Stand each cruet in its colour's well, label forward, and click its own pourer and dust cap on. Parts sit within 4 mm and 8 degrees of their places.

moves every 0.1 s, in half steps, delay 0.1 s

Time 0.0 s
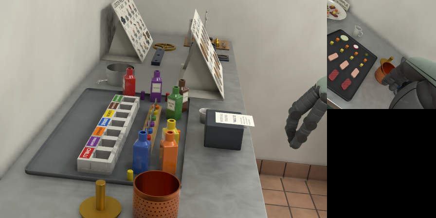C524 R585591422500600500400500510115t519487648i527625649m505626650r484626645e663603445

hold
B503500500
B511500500
B522500500
B533500499
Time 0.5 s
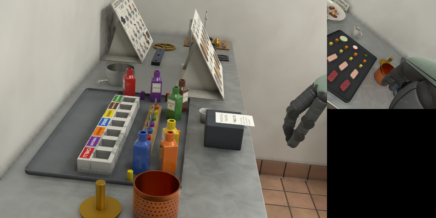C524 R582591422499600500400499510115t519487648i527625649m505626650r484626645e658603445

B542500499
B549500499
B554500499
B556500499
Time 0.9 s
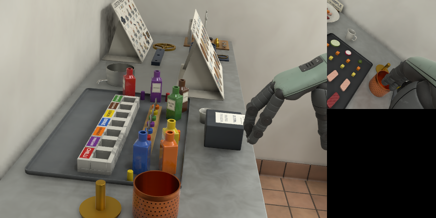C524 R560591425499600500400499510115t519487648i527625649m505626650r484626645e637603448

B556500499
B554500499
B550500500
B544500500
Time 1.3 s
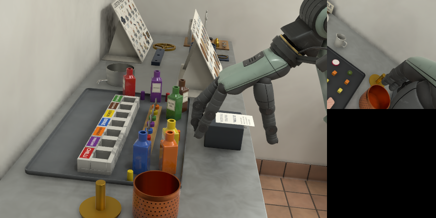C524 R535591427500600500401500510115t519487648i527625649m505626650r484626645e613603450

B536500500
B526500499
B516500499
hold
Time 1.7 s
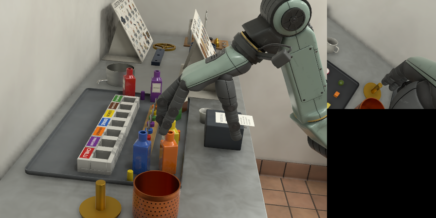C524 R523592429500600500401500510115t519487648i527625649m505626650r484626645e601603451

hold
B500500500
R502506499e500506500
R496522501e500520500
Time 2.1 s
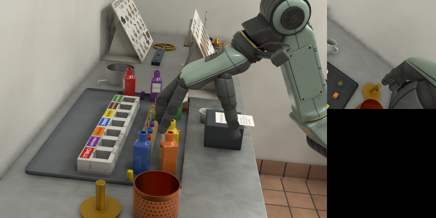C524 R523591429499600500401499510115t519487648i527625649m505626650r484626645e601603451

R496538501e501536502
R501548502e504544502
R503550500e507546502
R502544499e503542500
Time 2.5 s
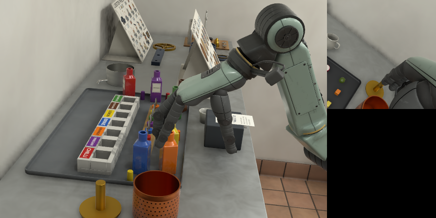C524 R523602429500600500401500510115t519487648i527625649m505626650r484626645e602612452

R500536500e496538498
R498524501e489532496
R500510500
hold
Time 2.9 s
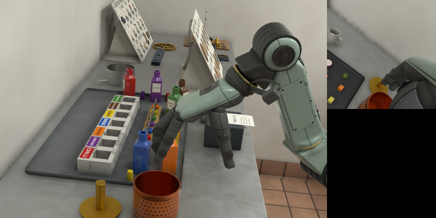C524 R523607429500600500401500510115t519487648i527625649m505626650r484626645e601619451

hold
hold
hold
hold
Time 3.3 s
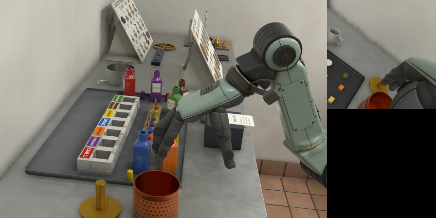C524 R523607429500600500401500510115t519487648i527625649m505626650r484626645e601619451

Ri501500500r500496501
Ri502500500m501500500r500473498
Ri503500500m502500500r501432476
Rm503500500r502430446
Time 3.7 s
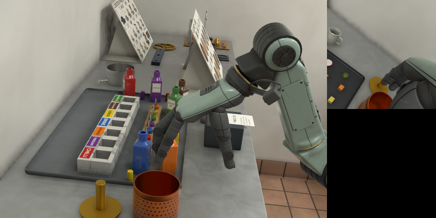C524 R523607429500600500401500510115t519487648i529625649m506626650r483593643e601619451

Rr503455439
Rr502487458
hold
Rr500500495
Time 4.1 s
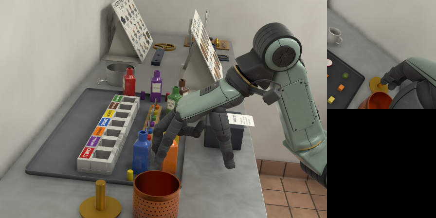C524 R523607429500600500401500510115t519487647i530625649m508626650r486548581e601619451

R497498502t500502501i500495501m500498500
R490492510t500506501i500492501m500494500
R482488523500498500500t500509501i500489500m500491500
R469492548500496500500t500511501i500490500m500489500
